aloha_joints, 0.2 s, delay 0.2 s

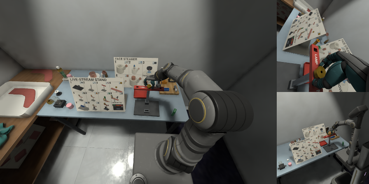R joints 19 6 22 113 39 43 -73, 463 102 1050, -1 1 -100, 63 77 0, 38, tips 13 14 105, 19 64 105, 5 65 106. Torso joints 577. Base. Head 2 52. Camera 15 162 1543, 62 2 -78, 4 -100 0
[0.340, 0.101, 0.388, 1.972, 0.673, 0.742, -1.273, 0.47, 0.013, 0.014, 0.105, 0.019, 0.064, 0.105, 0.005, 0.065, 0.106, 0.577, 0.000, 0.000, 0.000, 0.039, 0.900]

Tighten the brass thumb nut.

[0.351, 0.531, 0.491, 1.439, 0.401, 1.422, -1.945, 0.48, 0.013, 0.014, 0.105, 0.019, 0.064, 0.105, 0.005, 0.064, 0.106, 0.577, 0.000, 0.000, 0.000, 0.037, 0.897]
